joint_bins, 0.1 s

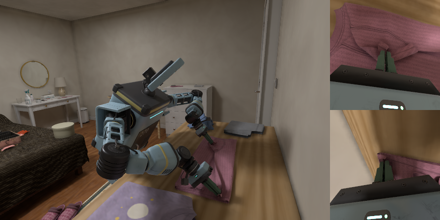R joints 115 58 -105 122 -157 62 -3, 581 -259 809, 77 0 -64, -64 0 -77, 2. L joints 129 57 -118 142 33 -75 98, 462 228 818, 64 0 -77, 0 -100 0, 5. Torso joints 331. Base. Camera 680 -947 1333, -41 88 -24, 91 42 -4

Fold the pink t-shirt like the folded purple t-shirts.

128 128 128 128 128 128 128 22 127 128 128 128 125 128 129 27 128 128 128 128
